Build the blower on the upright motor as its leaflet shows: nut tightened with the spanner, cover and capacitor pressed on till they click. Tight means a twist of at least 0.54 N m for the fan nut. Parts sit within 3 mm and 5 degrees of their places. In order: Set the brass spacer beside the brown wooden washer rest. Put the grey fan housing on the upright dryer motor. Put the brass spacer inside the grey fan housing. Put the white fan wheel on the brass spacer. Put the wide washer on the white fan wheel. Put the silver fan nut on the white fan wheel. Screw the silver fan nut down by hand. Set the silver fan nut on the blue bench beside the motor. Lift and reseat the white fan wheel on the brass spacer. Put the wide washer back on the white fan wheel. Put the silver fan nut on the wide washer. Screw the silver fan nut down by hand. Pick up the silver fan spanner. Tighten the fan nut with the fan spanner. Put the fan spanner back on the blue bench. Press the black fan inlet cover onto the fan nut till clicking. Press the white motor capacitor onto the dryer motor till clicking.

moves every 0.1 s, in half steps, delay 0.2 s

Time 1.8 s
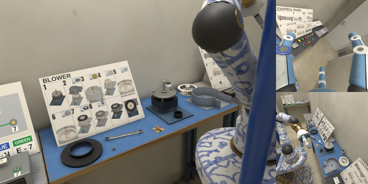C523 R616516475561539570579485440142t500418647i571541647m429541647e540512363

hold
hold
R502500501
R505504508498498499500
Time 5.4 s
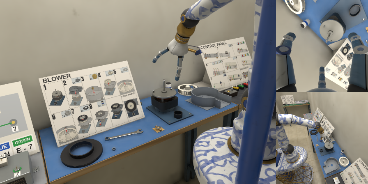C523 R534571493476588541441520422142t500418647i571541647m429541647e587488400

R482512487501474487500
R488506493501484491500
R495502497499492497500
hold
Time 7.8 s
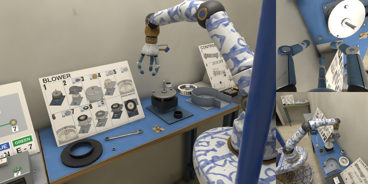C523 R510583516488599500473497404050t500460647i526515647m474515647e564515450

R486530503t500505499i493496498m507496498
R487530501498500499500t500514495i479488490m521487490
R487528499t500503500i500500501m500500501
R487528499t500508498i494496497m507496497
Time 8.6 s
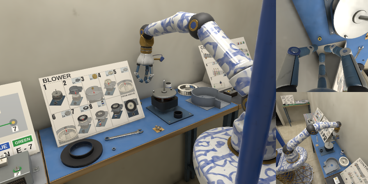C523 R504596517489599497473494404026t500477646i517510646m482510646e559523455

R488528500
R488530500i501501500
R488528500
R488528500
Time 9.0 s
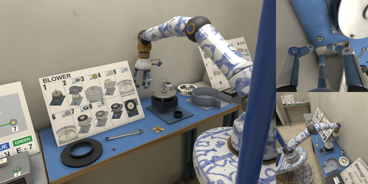C523 R501603517489599497473494404031t500476647i520512647m480512647e557526456

R490530501
R492530502
R493530500
R494526501
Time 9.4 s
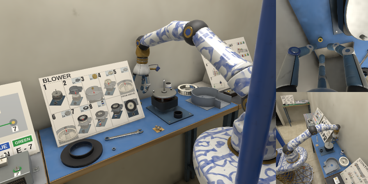C523 R499609517489599496473494404032t500476647i521512647m480512647e556529457

R497520501
R499518502
R499518502
R499512502
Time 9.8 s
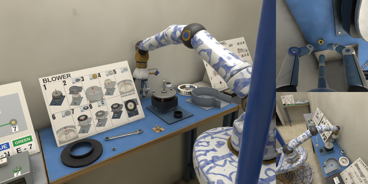C523 R498614517489599497473494404032t500476647i521512647m480512647e555531458

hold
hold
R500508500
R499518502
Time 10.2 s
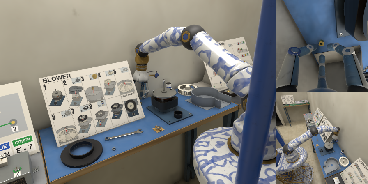C523 R498616517489599497473494404032t500476647i521512647m480512647e554532459

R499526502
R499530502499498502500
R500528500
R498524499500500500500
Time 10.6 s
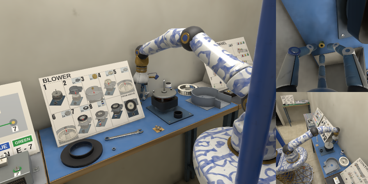C523 R497621518489599496474493404032t500476647i521512647m480512647e554535460

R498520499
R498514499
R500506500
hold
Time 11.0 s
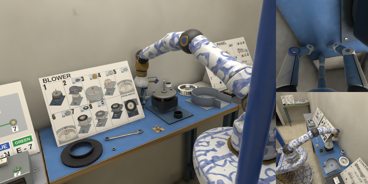C523 R497626517489599496474493404032t500476647i521512647m480512647e553537461

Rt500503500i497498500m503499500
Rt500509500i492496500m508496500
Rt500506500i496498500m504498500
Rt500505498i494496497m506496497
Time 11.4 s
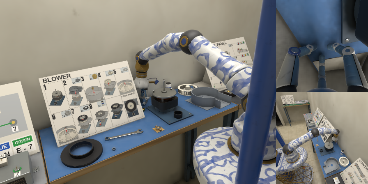C523 R497626517489599496474493404026t500479647i518511647m482511647e553537461

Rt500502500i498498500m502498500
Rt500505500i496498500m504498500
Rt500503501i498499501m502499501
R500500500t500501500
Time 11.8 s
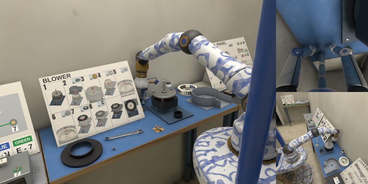C523 R497626517489599496474493404016t500484646i514508646m486508646e553537461

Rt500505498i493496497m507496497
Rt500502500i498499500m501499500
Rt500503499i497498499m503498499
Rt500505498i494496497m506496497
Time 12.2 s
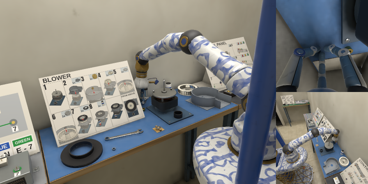C523 R497626517489599496474493404006t500488646i510506645m491505645e553537461

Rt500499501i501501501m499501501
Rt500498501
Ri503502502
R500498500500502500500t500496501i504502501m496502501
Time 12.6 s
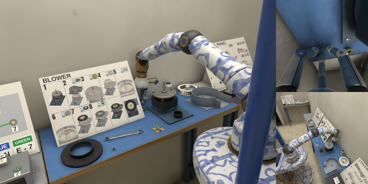C523 R497626517489599496474493404002t500490646i508504645m492504645e553537461

R499496497498510499500t500491500i508504500m492504500
R496492495494522498500t500491500i508505500m491505500
R495488492490534496500m493504500
R495486490489542495500t500497500
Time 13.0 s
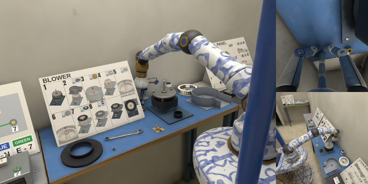C523 R497625517489599496469492405016t500483647i514508646m487508646e553537460

R493484489489546495500
R495484490490548494500i501500500
R495486490490548494500
R495488490489550495500
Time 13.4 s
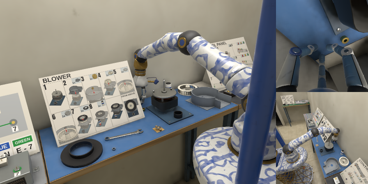C523 R495622515490599491436487424027t500479647i518511647m481511646e550537459

R496490491489550495500
R497490489488552493500
R497492489488552493500
R497494489487552494500
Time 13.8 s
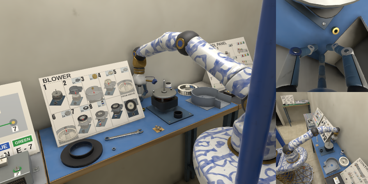C523 R494620512490599486412485455027t500479647i519511647m481511646e549537458

R499494490487552494500
R499494490488552493500
R501496491488552493500
R501498491488552493500
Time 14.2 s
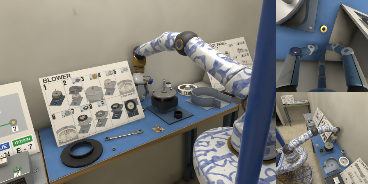C523 R494618510489598482401487489027t500479647i519511647m481511646e548537458

R503498492486552491500
R504498490486552489500
R507500488487550487500
R510502488489548488500e492492490
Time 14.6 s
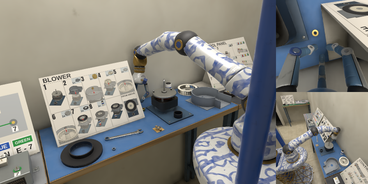C523 R494618508487597478405494529027t500479647i519511647m481511646e548537458

R513502487491542487500e493488489
R511502486493534489500
R509502489495526490500
R509502494495520492500
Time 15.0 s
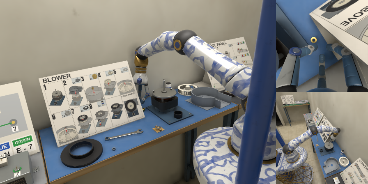C523 R496618505488596475420506560027t500479647i519511647m481511646e547535456

R505500496498510496500
hold
hold
hold
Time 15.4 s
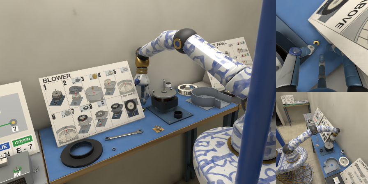C523 R498619504489596474428511569027t500479647i519511647m481511646e547534455

R501502498
R503506495501500498500
R504506493
R504506490499500497500
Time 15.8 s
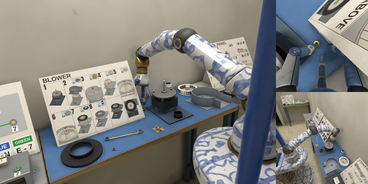C523 R498620503490596474428511569027t500479647i519511647m481511646e546534455

R505508492
R504508493
R504508493501500498500
R504508493
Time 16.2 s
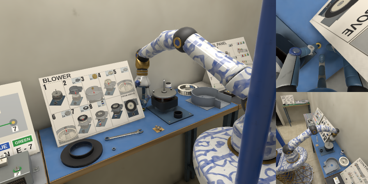C523 R499621501491596474428512569027t500479647i519511647m481511646e546533454

R504506493501498498500
R504506493499498497500
R504508493499500497500
R503508495501500498500
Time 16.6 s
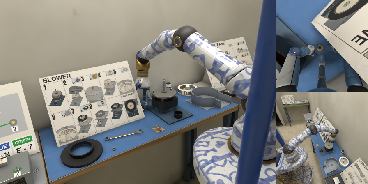C523 R500623500493596474428513568027t500479647i519511647m481511646e546532453

R503508495501500498500
R503508495501500498500
R502508497
R501506498
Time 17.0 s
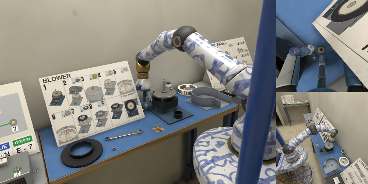C523 R501625499494596474428514568027t500479647i519511647m481511646e545532453

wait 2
Rt500501500i499500500
Rt500505500i496498500m505497500
Rm508495500
Rt500505500i496497500m504498500
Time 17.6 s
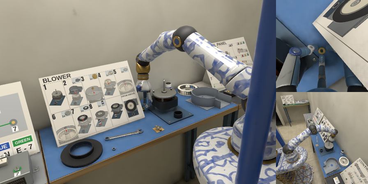C523 R501626499494597475428514568022t500481647i517510647m483510646e545532453

Rt500505500i496497500m504498500
Rt500501500i499499500m501500500
Rt500503498i495497497m506497497
Rt500506496i491495494m510494494
Rt500508496i490494494m511494494
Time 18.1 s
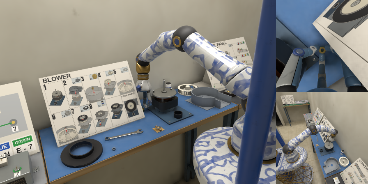C523 R501626499494597474428514568016t500484647i515508647m486508647e545532453

hold
hold
R499490502500504500500
R498482506498510499500i490495495
